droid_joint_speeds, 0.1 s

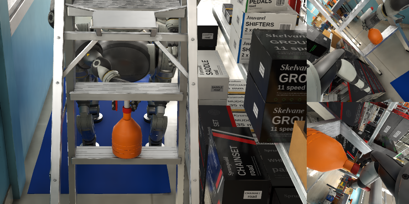R joints 54 10 -42 73 -32 -2 -29, 741 19 540, 94 -6 -34, 6 100 0, 49, tips 14 3 105, 18 66 105, 3 64 105, -11 60 102, -23 62 92. L joints 6 22 -10 139 -4 -64 25, 470 188 604, 0 0 -100, -100 0 0, 81, tips 13 10 103, 18 -89 104, 3 -89 105, -11 -90 102, -24 -88 86. Torso joints 71. Camera 2254 34 1327, -89 5 -45, 4 100 3

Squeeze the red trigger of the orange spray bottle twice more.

[0.00, 0.03, -0.01, 0.01, 0.01, 0.01, 0.01, 0.21, -0.011, -0.036, 0.000, 0.001, 0.051, -0.002, 0.000, 0.071, 0.001, 0.000, 0.050, 0.000, 0.000, 0.070, -0.010, 0.00, 0.00, 0.00, 0.00, 0.00, 0.00, 0.00, 0.00, 0.000, 0.000, 0.000, 0.000, 0.000, 0.000, 0.000, 0.000, 0.000, 0.000, 0.000, 0.000, 0.000, 0.000, 0.000, 0.000]
